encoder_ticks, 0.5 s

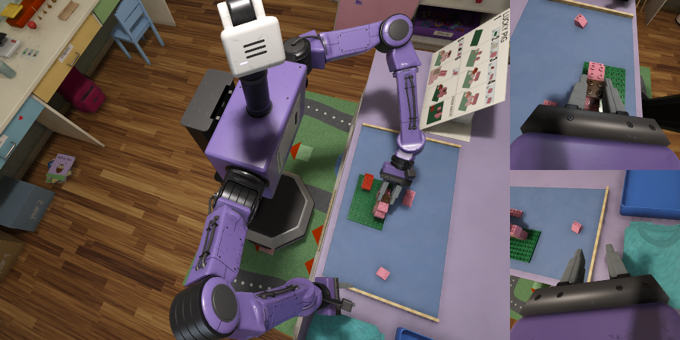R joints 166 45 -31 136 -56 22 154, 428 -346 147, 66 24 -71, 34 -94 0, 40. L joints 98 34 53 98 -20 -29 108, 481 5 99, -1 -74 -67, -100 1 0, 30. Torso joints 788. Base. Camera 258 -362 1077, -24 30 -92, 93 36 -13
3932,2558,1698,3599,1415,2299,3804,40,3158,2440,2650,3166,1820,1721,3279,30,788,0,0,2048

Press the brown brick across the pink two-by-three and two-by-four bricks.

3928,2558,1703,3596,1418,2296,3806,40,3153,2431,2646,3155,1824,1719,3280,20,787,0,0,2048
